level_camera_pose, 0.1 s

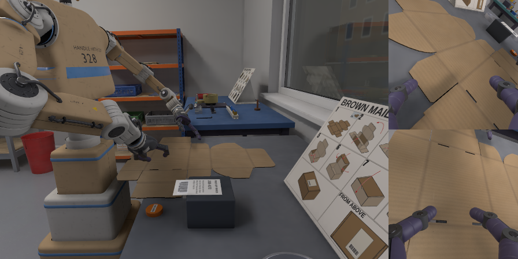R -145 310 793, 23 64 73, 96 -27 -6, 45, tips 0 -31 146, 0 31 147. L -24 308 1070, 38 45 -81, -62 -52 -58, 100, tips 0 58 146, 0 -58 147. Base. Camera 364, -1 26 97, 100 3 0
R464578448523564573596473494045t500500500i500500500 L494577518538545419438448442100t500500500i500500500 B500500500

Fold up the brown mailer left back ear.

R461578460521566572593465506045 L494577518538545419438448442099
